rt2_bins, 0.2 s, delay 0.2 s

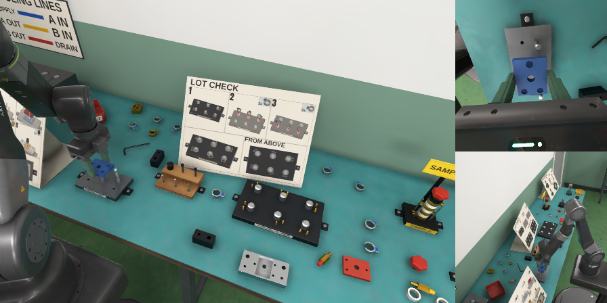R 394 126 84, 0 0 -100, 100 1 0, 52. Base. Camera -40 -415 716, 70 23 -68, 36 -93 5

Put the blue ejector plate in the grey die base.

0 128 129 124 128 128 128 158 128 128 128
